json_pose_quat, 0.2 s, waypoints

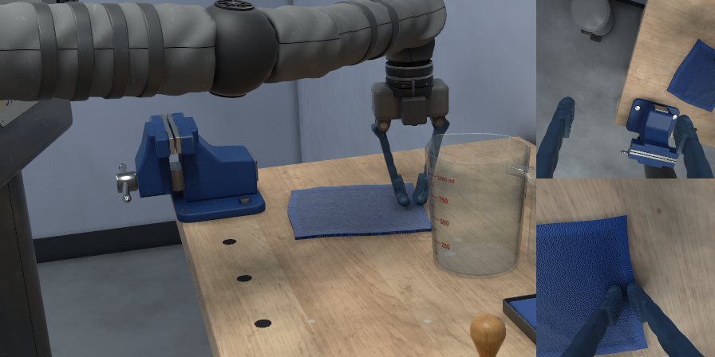R 560 202 901, 0 1 -100, 100 10 0, 6. L 357 428 1186, 0 0 -100, 38 -92 0, 124. Camera 503 -983 1336, -11 94 -32, 99 10 -7
{"right": {"position": [0.560, 0.202, 0.901], "rotation": [0.002, -0.671, -0.741, -0.003], "gripper": 0.006}, "left": {"position": [0.357, 0.428, 1.186], "rotation": [0.001, 0.981, 0.194, 0.000], "gripper": 0.124}}

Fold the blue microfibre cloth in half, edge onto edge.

{"right": {"position": [0.559, 0.200, 0.903], "rotation": [0.017, -0.671, -0.741, -0.019], "gripper": 0.036}, "left": {"position": [0.357, 0.427, 1.186]}}
